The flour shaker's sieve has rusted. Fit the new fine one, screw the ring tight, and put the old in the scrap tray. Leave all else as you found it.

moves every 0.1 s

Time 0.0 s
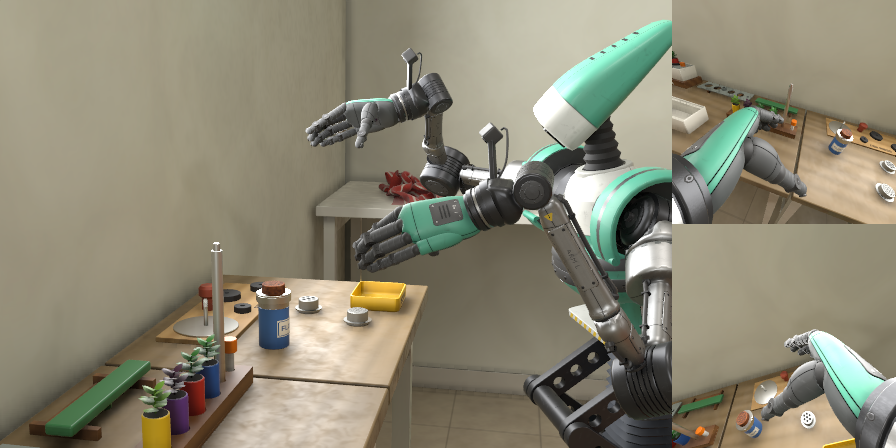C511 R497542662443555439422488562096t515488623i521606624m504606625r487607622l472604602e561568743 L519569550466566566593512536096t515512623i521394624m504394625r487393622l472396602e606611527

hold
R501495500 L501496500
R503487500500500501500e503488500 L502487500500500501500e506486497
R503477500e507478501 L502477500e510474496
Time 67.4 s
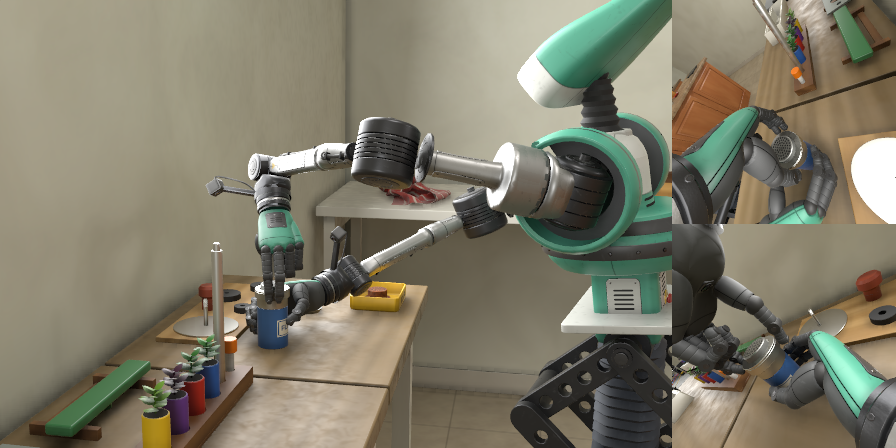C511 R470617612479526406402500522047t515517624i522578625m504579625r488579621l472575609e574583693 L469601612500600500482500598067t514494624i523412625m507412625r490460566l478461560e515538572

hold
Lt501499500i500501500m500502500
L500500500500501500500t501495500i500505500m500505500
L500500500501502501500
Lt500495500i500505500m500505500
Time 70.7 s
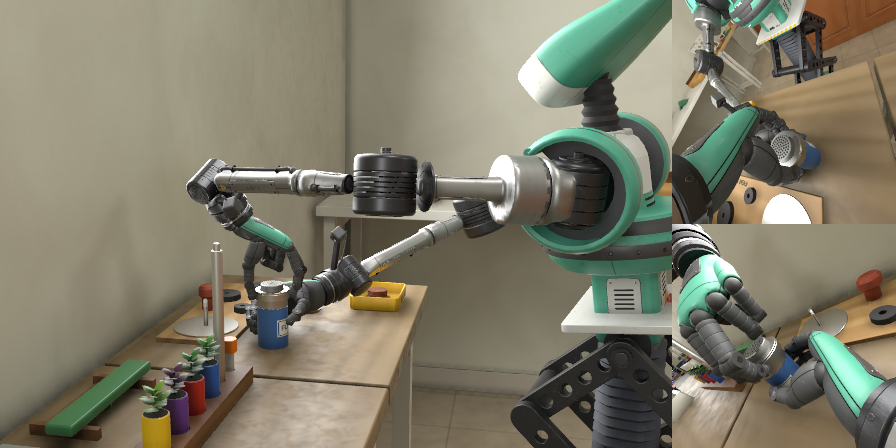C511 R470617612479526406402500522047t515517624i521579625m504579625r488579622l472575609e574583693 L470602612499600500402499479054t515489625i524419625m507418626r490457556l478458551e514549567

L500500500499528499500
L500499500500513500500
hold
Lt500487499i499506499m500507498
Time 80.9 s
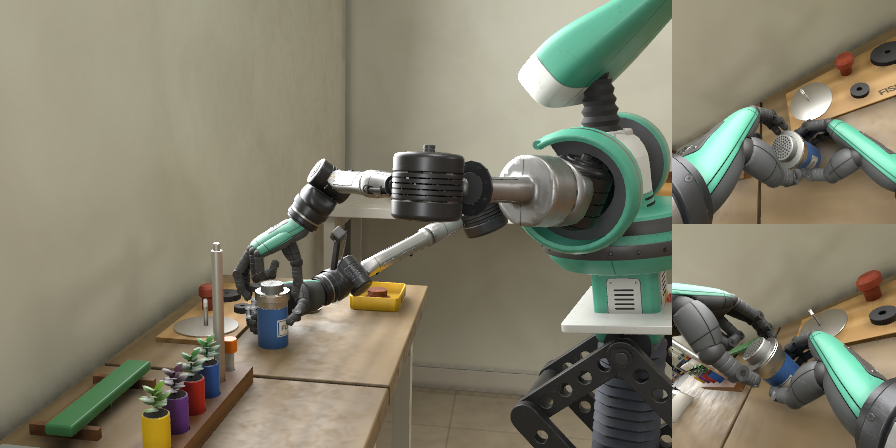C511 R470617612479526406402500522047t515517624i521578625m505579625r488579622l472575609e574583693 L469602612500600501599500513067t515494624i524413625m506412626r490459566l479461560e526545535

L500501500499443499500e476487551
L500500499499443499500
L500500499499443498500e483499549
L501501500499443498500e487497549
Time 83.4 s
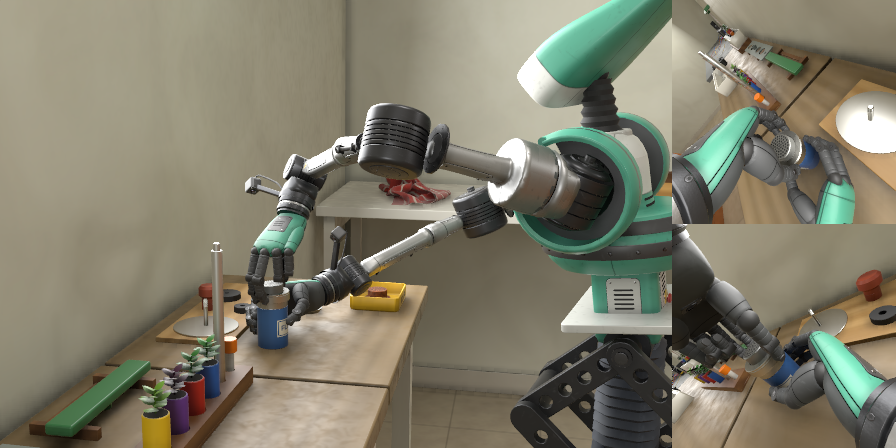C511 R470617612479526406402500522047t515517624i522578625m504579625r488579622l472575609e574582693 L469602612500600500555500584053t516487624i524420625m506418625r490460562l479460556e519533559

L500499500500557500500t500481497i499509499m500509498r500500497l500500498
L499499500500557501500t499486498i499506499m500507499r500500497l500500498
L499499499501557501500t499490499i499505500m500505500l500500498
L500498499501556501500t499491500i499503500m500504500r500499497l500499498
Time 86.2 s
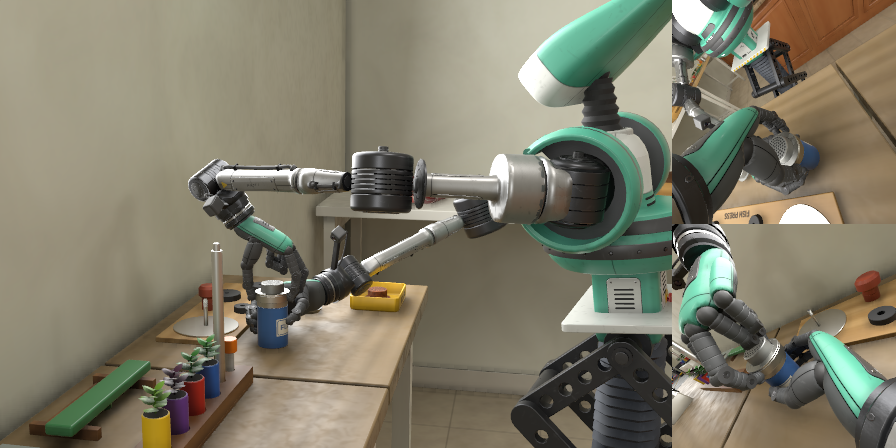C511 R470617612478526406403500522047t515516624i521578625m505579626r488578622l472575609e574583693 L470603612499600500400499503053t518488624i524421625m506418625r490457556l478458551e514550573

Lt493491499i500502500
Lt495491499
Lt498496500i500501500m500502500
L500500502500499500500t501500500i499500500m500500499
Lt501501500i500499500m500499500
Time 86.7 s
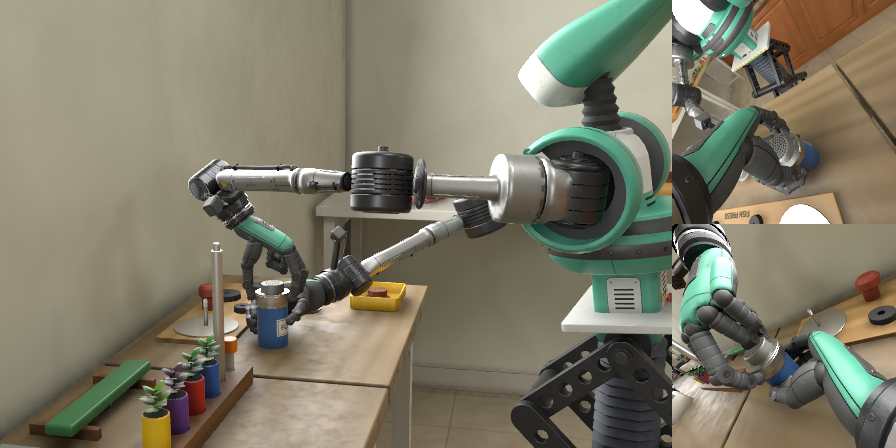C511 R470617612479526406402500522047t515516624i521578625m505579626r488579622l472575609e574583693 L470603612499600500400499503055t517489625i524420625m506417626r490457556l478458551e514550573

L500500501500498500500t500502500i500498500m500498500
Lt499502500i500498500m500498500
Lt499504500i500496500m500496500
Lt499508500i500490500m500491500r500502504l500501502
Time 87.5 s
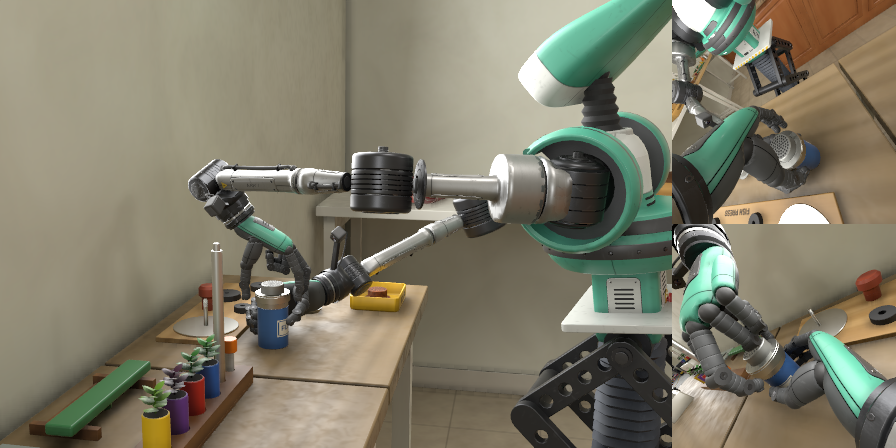C511 R470617612479526406402500522047t515516624i521578625m505579626r488579622l472575609e574582693 L470603612499600500400499501076t516499625i524408626m507408626r490459562l478460556e514550573

R500501500500499500500t500499500i500501500m500501500r499500500 L500500500500499500500r500500502
R500501500500498500500r500501500l500501500 L500490500r500500502e500491500
Rt500499500i500502500m500502500r500502500l500502500 L500475500r500500502l501500502e501480502
R500499500500498500500t499499500i500502500m500502500r500503500l500504500 L509463503501500502500e504469488
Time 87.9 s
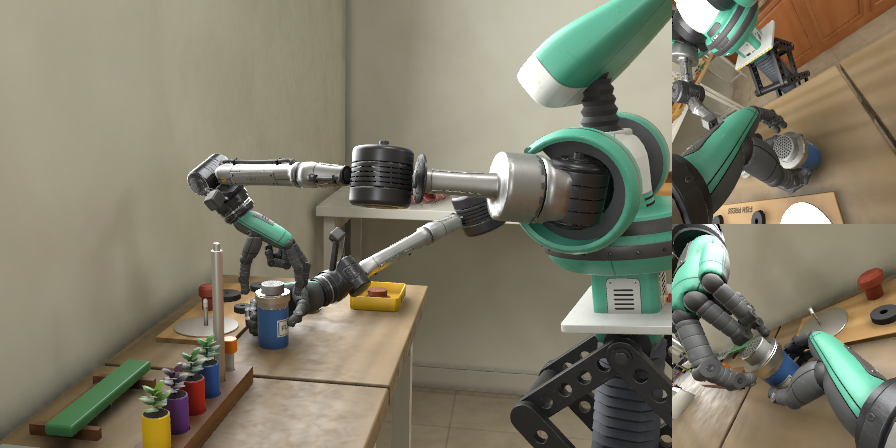C511 R470617612481526405402500520052t516514624i522580625m505581626r488580622l472576609e573581693 L470598612499600500400499500076t516499625i523408626m507408626r490459565l478460558e514546573

Rt499497500i500504500m500504500r500504500l500505500 L523460506502500506500r500501501e508467466
R501497504500499500500t500489500i500509500m500509500r500509500l500513500e499498501 L536462507503501509500r500501501l500501501e512470453
R504493512t500486500i499513500m500513500r500513500l501513499e501491513 L546466509504501512500
R505488524t500489500i499509500m500509500r500509500l501509498e503485525 L553470511505501514500
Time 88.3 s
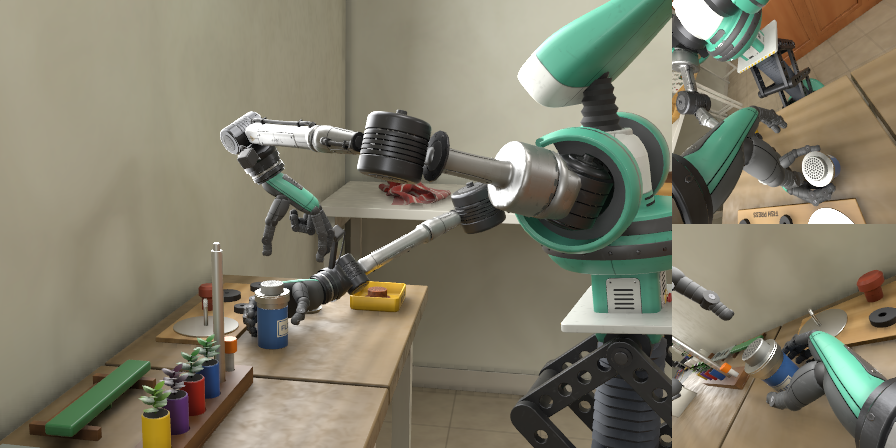C511 R471616614482526405402500518070t515505625i522589625m505590626r487590622l472589609e573579695 L482583615487599504401487501076t516499625i523408626m507408626r490460566l478461559e519534557

R507485535t500495500m499503500l500505498 L557472512505501514500
R509483542500501500500t500499500 L555474512504502513500
R510482545500502500500t500501500 L544479510503502510500
R510484543 L532486507502501505500e509491489
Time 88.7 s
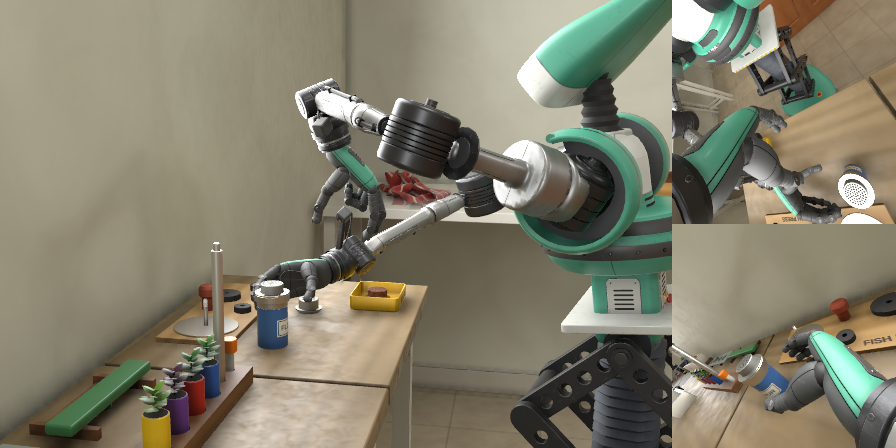C511 R474610630480526406402500521079t515500625i521593625m504593626r487594622l473592608e577573709 L503573619469594510405468502076t516499625i523408626m507408626r490460566l478461559e525530543

R508487535499501500500l500503499 L516492504501500502500e505494495
R506491525 L505497501
R503496513500500500500
hold
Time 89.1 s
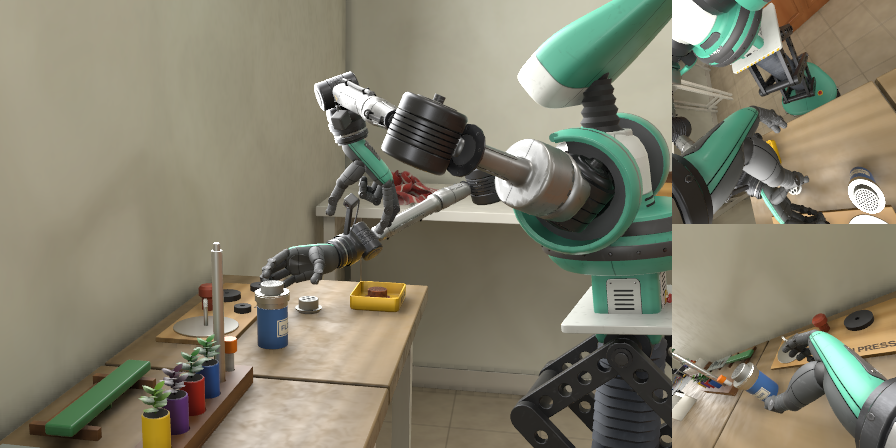C511 R477606642479526406402500522078t515500625i521593625m504593626r487594622l473595607e582569717 L507572620467594510406466502076t516499625i523408626m507408626r490460566l478461559e526528542

hold
hold
hold
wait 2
L500499501
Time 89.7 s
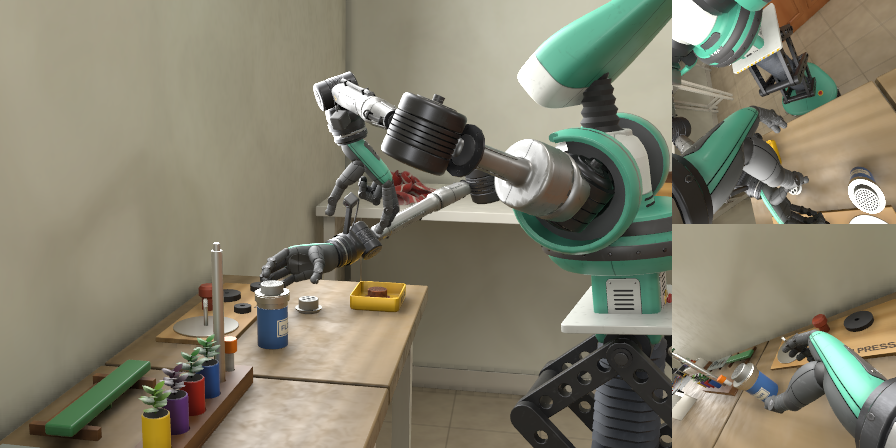C511 R477606641479526406402500522078t515500625i521593625m504593626r487594622l473595607e582568717 L507572620467594511406467502076t516499625i523408626m507408626r490460566l478461559e526528542

hold
hold
hold
hold
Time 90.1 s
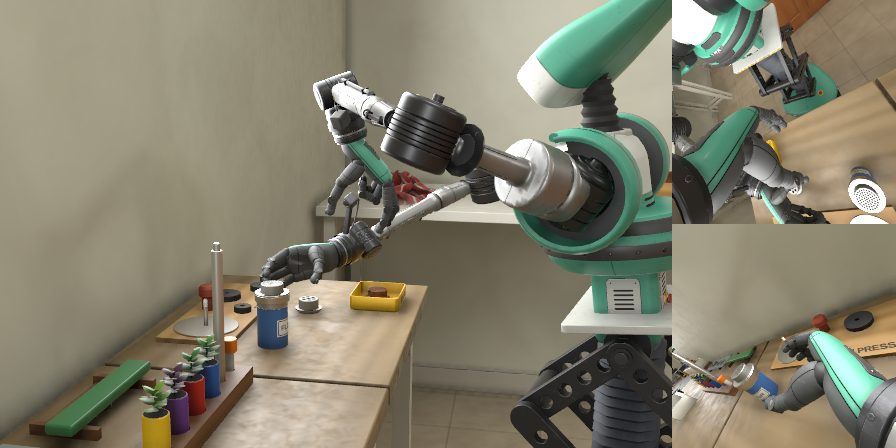C511 R477606641479526406402500522078t515500625i521593625m504593626r487594622l473595607e582568717 L507571620467594511406467502076t516499625i523408626m507408626r490460566l478461559e526528542

hold
hold
hold
hold
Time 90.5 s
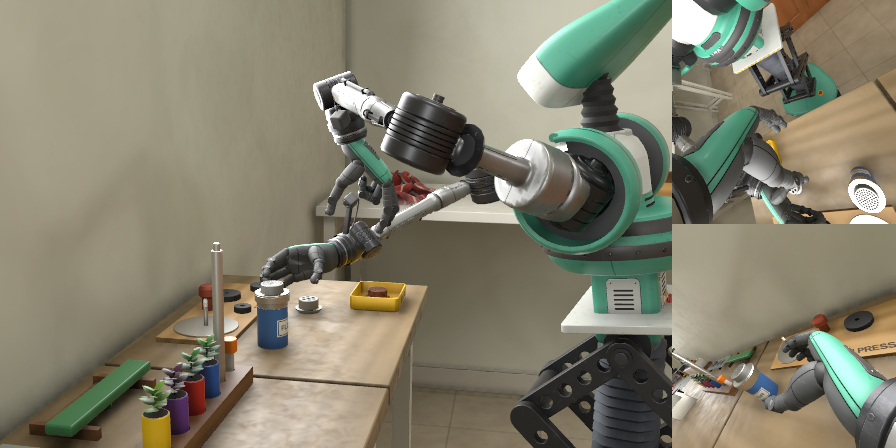C511 R477606641479526406402500522078t515500625i521593625m504593626r487594622l473595607e582568717 L507571620467594511406467502076t516499625i523408626m507408626r490460566l478461559e526528542

done
